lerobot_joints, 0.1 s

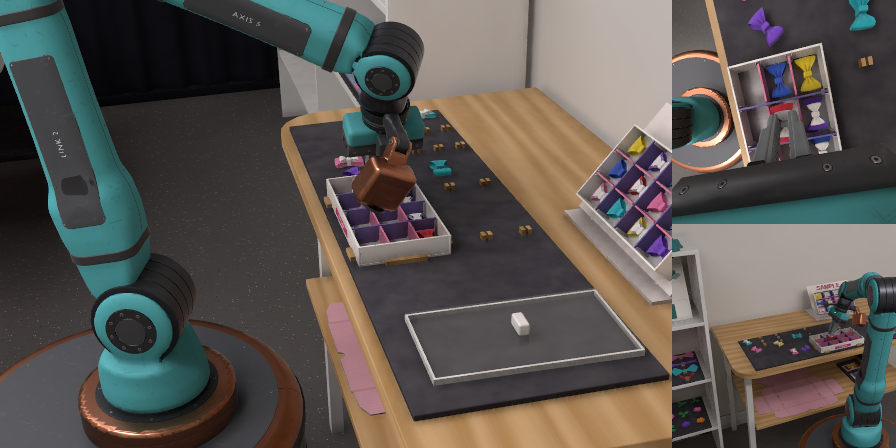R joints -6 -16 130 22 74 64, 424 115 71, -15 34 -93, 92 40 0, 12. Camera 676 -1183 658, -22 87 -45, 97 22 -5
{"j1.pos": -5.6, "j2.pos": -16.1, "j3.pos": 130.4, "j4.pos": 21.6, "j5.pos": 74.0, "j6.pos": 64.3, "grip.pos": 11}

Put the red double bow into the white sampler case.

{"j1.pos": -5.6, "j2.pos": -15.3, "j3.pos": 131.6, "j4.pos": 21.8, "j5.pos": 72.2, "j6.pos": 63.6, "grip.pos": 9}
